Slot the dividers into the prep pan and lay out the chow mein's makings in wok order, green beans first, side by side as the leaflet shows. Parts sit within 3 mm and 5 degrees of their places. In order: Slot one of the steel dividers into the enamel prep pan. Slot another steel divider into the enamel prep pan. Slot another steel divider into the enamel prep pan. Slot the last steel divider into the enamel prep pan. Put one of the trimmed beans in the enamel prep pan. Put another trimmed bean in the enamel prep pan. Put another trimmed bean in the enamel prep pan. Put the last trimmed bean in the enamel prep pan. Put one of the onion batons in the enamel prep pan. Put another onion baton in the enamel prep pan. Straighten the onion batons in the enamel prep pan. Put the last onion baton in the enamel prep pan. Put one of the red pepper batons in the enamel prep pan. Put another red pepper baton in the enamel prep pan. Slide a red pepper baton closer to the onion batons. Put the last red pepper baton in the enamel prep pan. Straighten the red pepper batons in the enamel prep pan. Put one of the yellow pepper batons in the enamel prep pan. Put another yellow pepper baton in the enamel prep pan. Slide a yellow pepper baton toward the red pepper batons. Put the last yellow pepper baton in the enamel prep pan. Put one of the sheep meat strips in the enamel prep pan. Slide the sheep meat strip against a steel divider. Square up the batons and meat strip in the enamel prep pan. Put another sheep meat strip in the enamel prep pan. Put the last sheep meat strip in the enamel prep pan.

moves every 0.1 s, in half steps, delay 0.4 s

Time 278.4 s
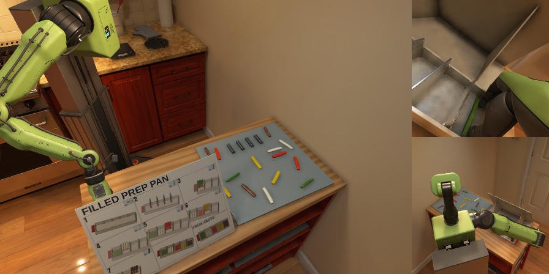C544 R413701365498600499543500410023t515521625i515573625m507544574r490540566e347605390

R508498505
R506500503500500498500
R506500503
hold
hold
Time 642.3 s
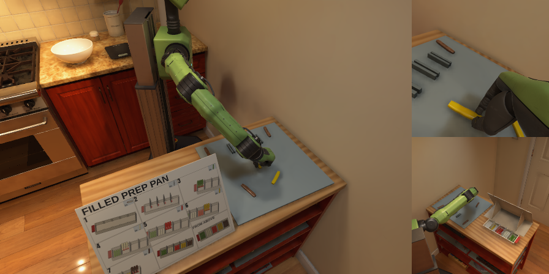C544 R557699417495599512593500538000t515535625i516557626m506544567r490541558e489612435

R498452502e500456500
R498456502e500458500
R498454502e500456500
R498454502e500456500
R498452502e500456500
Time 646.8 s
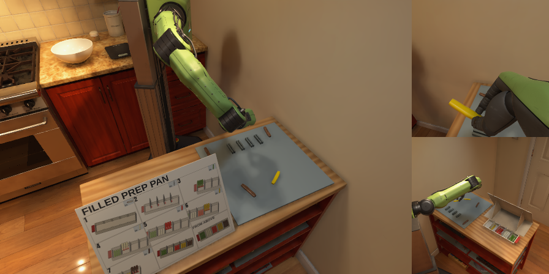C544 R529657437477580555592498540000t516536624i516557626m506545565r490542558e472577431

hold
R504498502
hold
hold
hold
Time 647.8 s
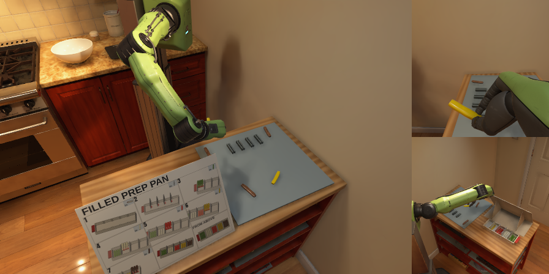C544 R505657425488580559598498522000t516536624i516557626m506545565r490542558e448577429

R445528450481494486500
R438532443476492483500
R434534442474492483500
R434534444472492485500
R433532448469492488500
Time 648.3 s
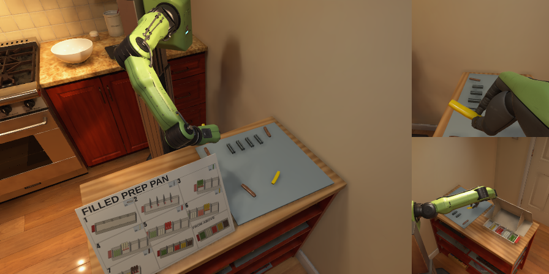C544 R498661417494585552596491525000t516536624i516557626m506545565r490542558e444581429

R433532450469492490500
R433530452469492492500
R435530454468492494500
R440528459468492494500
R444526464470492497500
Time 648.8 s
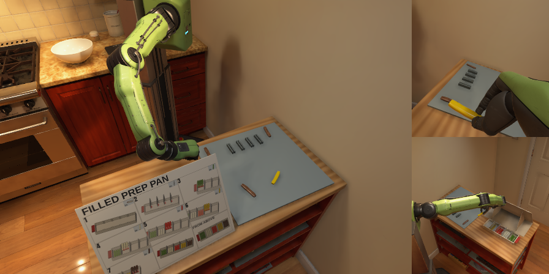C544 R480670400505596528593485535000t516536624i516557626m506545565r490542558e436588430

R453522471476494499500
R462516478480496500500
R472512483486496500500
R481508488490498501500
R491504495
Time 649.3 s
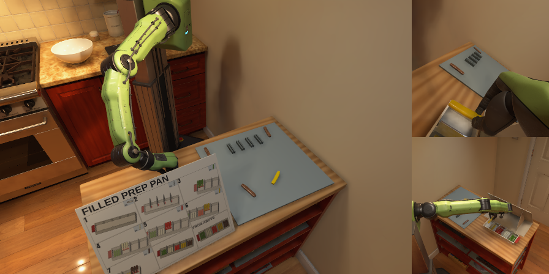C544 R463678388509600500589492545000t516536624i516557626m506545565r490542558e430593432

hold
R500500500500500500500
hold
R502498502
R502488502e500490500
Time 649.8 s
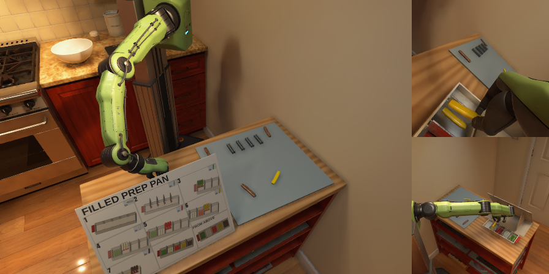C544 R458681384509599491588496547000t516536624i516557626m506545565r490542558e428594432

R500472500e500472500
R500460502e500462500
R500458502e500458500
R500464502e500464500
R500480502e500480500
hold
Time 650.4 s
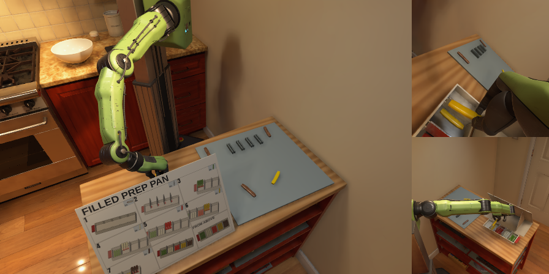C544 R458676384509599491588496547000t516536624i516557626m506545565r490542558e428589432

hold
hold
hold
R500508500496500500500
R500520500492502497500
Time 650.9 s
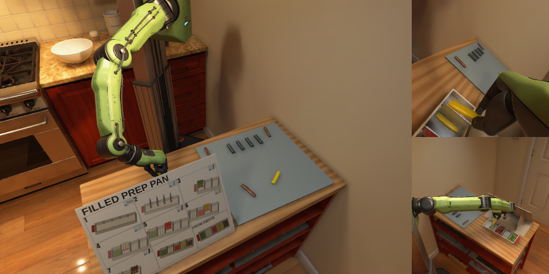C544 R458671384509599491588496547000t516536624i516557626m506545565r490542558e428584432

R500536502488504497500
R500544502484504496500
R500544502482504496500
R502538502484504496500
R502530504488504497500
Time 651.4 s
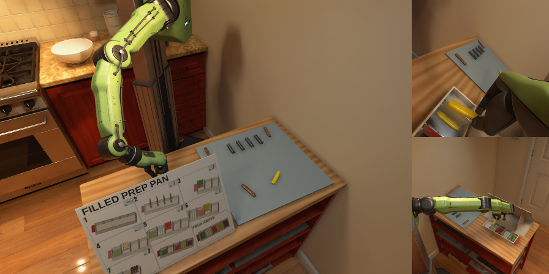C544 R458675384511598485589497546000t516536624i516557626m506545565r490542558e426586433

R500520502492502499500
R500510502
hold
hold
hold
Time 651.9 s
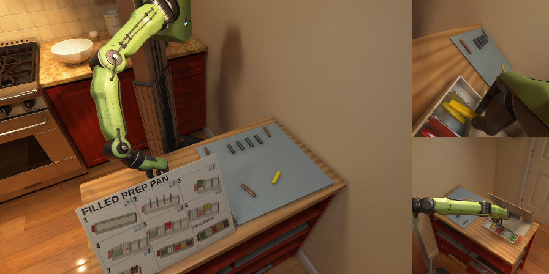C544 R458685384513595473590501543000t516536624i516557626m506545565r490542558e421590436

R500504500
R500518500e500520500
R500534500e500534500
R500542498e500542500
R500538498e500540500
R502526500e500528500
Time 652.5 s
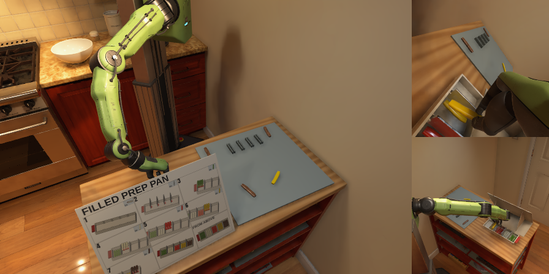C544 R458687384512595473590501543000t516536624i516557626m506545565r490542558e421592436

R502510500
hold
hold
hold
Rt499507498i501492498
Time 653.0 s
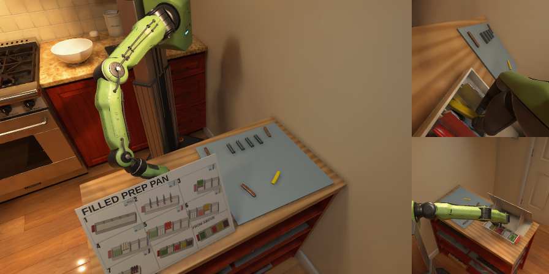C544 R458695384512595473590501543000t516536624i516557626m506545565r490542558e421600436

Rt500503499i501496499
Rt500499500i500501500
Rt501498500i500502500
Rt501497500i500503500
Ri499503500
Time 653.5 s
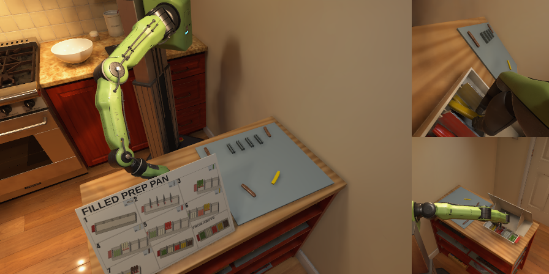C544 R458695384512595473590501543000t515536624i516557626m506545565r490542558e421600436

hold
Rt500501500i500502499m500498503r500499504
Rt499501500i500501499m500499504r500499505
Ri500500499m500500503r500498506
Rm500498504r500499505
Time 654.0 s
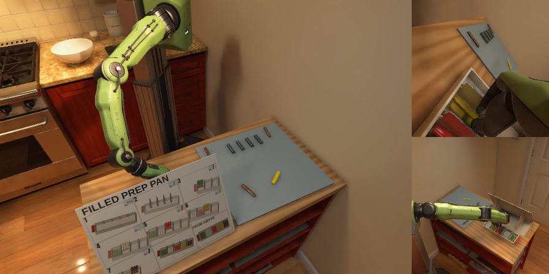C544 R458695384512595473590501543005t516532624i515561626m506545565r490542558e421600436

Rm500498504
Rm500499504
Rr500500501
R500496500
R500484500m500501501e500486500
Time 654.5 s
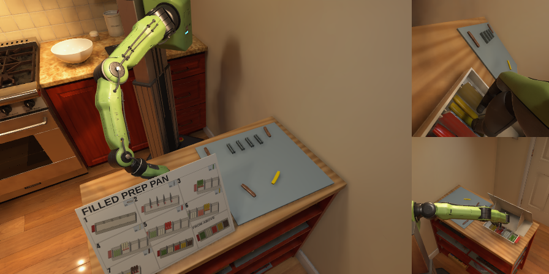C544 R458695384512595473590501543003t515533624i516561625m507543570r490540565e421600436

R500470502m500501501e498470502
R500458502m500501501e500460500
R500450502e502456500
R500446502e502454498
R500450502e502456500
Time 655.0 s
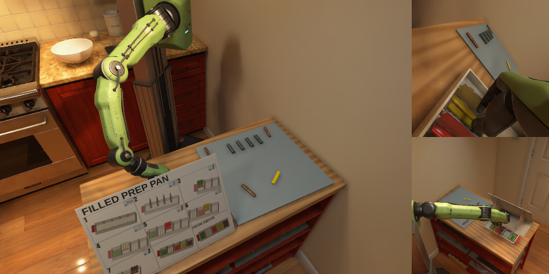C544 R458692384512595473590501544004t515533624i516561625m507543573r490540566e421597436

R500452502e500456500
R500452504e500456500
R500450504e500456500
R500452502e500456500
R502456502e500458500
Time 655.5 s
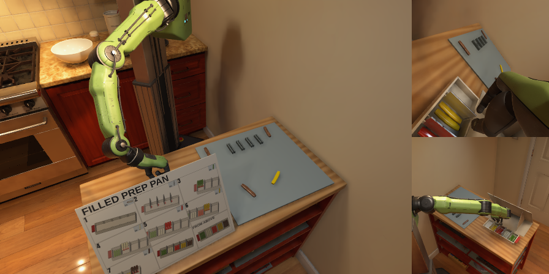C544 R458678384513596474590500544004t515533624i515561625m507543574r490540566e421584435

R502456504e500458500
R500454504e500458500
R500460502e498460502
R500474502e496470502
R500488502e498486502
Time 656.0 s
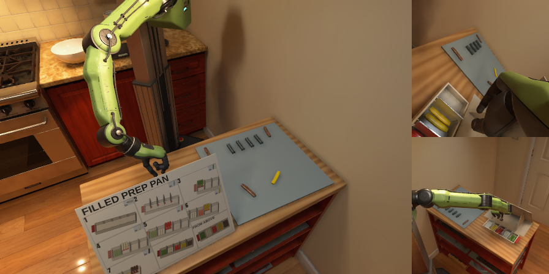C544 R458667384513596474590500544004t515533624i515561625m507543574r490540566e421574435

R500498500
hold
hold
hold
R502502502502504500500
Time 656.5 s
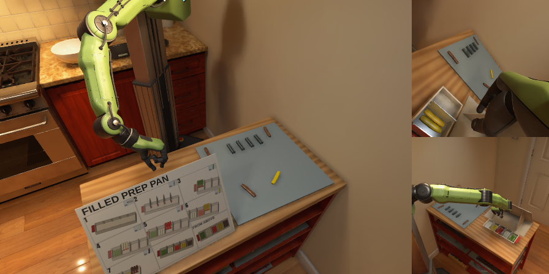C544 R458660384512595473590501543004t515533624i515561625m507543574r490540566e421565436

R506508505504510500500
R507514507506514503500
R509518509508520505500
R513522513509526507500
R516526518509530509500
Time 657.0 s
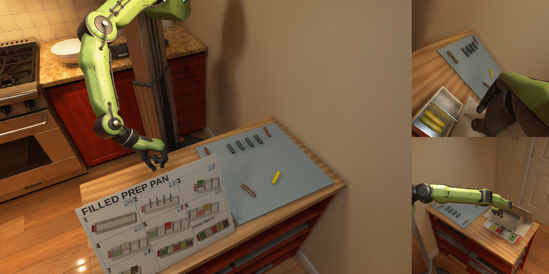C544 R458660385512596473591501541004t515533624i515561625m507543574r490540566e421565436

R518528520507534509500
R518530520505534509500
R518528520501534508500
R516526520499534506500
R516522520498534502500
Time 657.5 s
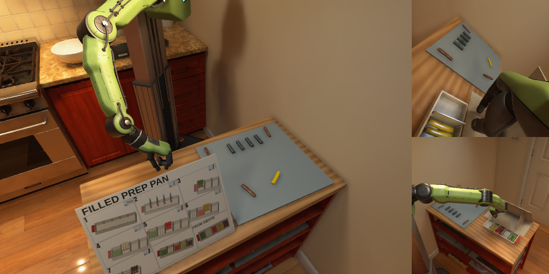C544 R461668389499598480599505516004t515533624i515561625m507543574r490540566e421565436

R514520520498536498500
R510518517498536496500
R508518515496534496500
R508516515497534494500
R511514513499534492500
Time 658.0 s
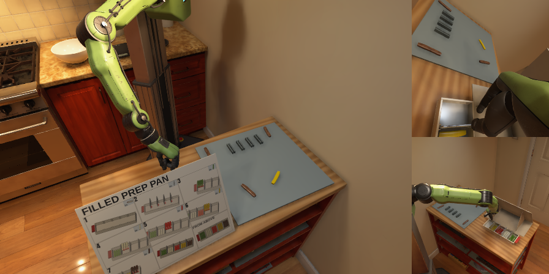C544 R465674395488598482598508482004t515533624i515561625m507543574r490540566e419566437

R509514513499534490500
R508514515501534490500
R508514515501534490500
R509514513501532490500
R507514513503530490500
